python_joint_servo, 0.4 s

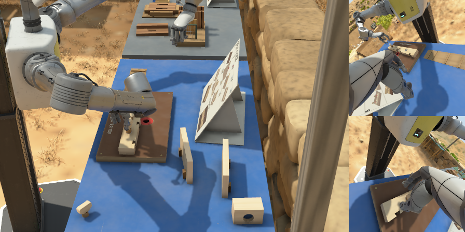R joints 97 99 -119 129 -46 55 85, 332 -272 911, 1 1 -100, -42 91 0, 46, tips 14 19 134, 26 81 135, 7 82 135, -11 43 70. L joints 95 52 -86 66 142 -97 -101, 662 240 973, 0 0 -100, 70 71 0, 19, tips 16 -25 122, 17 -76 124, 7 -47 80, -11 -44 71. Torso joints 621. Camera 227 -1806 1923, 16 82 -54, 98 -20 -1
right.servo_j([1.702, 1.725, -2.069, 2.257, -0.810, 0.957, 1.486])
right.gripper.move(0.046)
right.move_thumb(0.014, 0.019, 0.134)
right.move_index(0.026, 0.081, 0.135)
right.move_middle(0.007, 0.082, 0.135)
right.move_ring(-0.011, 0.043, 0.070)
left.servo_j([1.652, 0.910, -1.498, 1.145, 2.472, -1.691, -1.768])
left.gripper.move(0.019)
left.move_thumb(0.016, -0.025, 0.122)
left.move_index(0.017, -0.076, 0.124)
left.move_middle(0.007, -0.047, 0.080)
left.move_ring(-0.011, -0.044, 0.071)
torso.move(0.621)

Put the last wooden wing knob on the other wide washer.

right.servo_j([1.611, 1.977, -2.079, 2.207, -0.871, 1.180, 1.207])
right.gripper.move(0.045)
right.move_thumb(0.013, 0.020, 0.134)
right.move_index(0.025, 0.082, 0.136)
right.move_middle(0.007, 0.081, 0.135)
right.move_ring(-0.011, 0.043, 0.071)
left.servo_j([1.651, 0.908, -1.498, 1.142, 2.471, -1.691, -1.769])
left.move_thumb(0.016, -0.026, 0.122)
left.move_middle(0.007, -0.047, 0.079)
